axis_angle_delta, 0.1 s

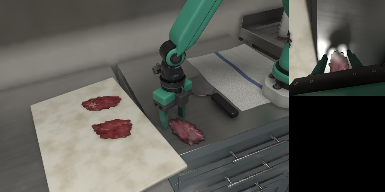R 315 259 15, 0 0 -100, -41 -91 0, 62. Camera 129 760 507, 39 -70 -60, -90 -42 -9

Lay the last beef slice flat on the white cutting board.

position: 0.0 0.0 -0.4
